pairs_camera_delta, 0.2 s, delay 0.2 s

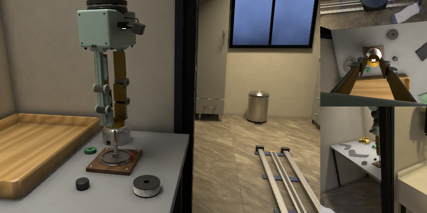R -115 16 677, 1 96 27, -40 26 -88, 50. Base. Camera 1108, -1 -96 -26

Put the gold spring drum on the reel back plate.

position x=-1 y=+7 z=+1 rotation rx=-0.6 ry=+0.2 rz=+0.6 grip=-10 | base forward=+0 left=+0 turn_left=+0.0
